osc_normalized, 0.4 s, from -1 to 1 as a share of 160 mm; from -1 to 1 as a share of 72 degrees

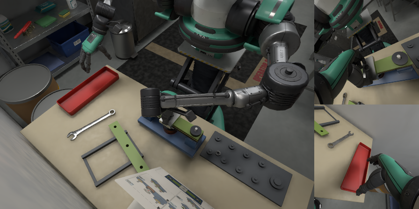R 404 -342 955, 0 2 -100, 98 -19 -1, 96, tips 15 -12 123, 21 106 124, 4 106 125, -13 107 122, -28 104 102. L 444 72 955, -1 0 -100, 98 22 -1, 16, tips 17 -25 107, 17 -69 108, 6 -43 74, -10 -40 66, -21 -39 60. Base. Camera 772 282 1542, -46 -38 -80, -60 80 -3

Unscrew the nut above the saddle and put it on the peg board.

[0.000, 0.000, 0.000, 0.000, 0.000, 0.000, -1.00, 0.000, 0.000, 0.000, 0.000, 0.000, 0.000, 0.000, 0.000, 0.000, 0.000, 0.000, 0.000, 0.000, 0.000, 0.000, -0.004, 0.005, 0.000, 0.002, -0.001, -0.003, 0.74, 0.000, -0.025, -0.003, -0.004, 0.027, 0.000, 0.000, 0.000, 0.000, 0.000, 0.000, 0.000, 0.000, 0.000, 0.000, 0.000, 0.000, 0.000]
